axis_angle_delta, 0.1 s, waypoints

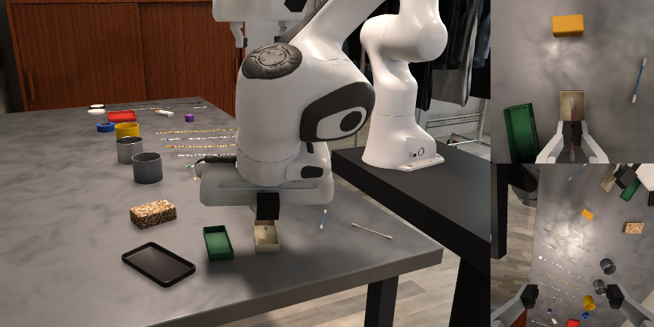R 504 -196 295, 1 3 -100, 95 31 2, 80. L 583 28 47, -13 -41 -90, -95 31 0, 1. Camera 825 639 367, -31 -89 -34, -94 33 -1

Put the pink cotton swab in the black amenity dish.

right position: 0.0 0.0 0.0
left position: 0.1 0.1 0.3; rotation: 0.05 -0.87 -0.49 0.3; gripper: 0.0
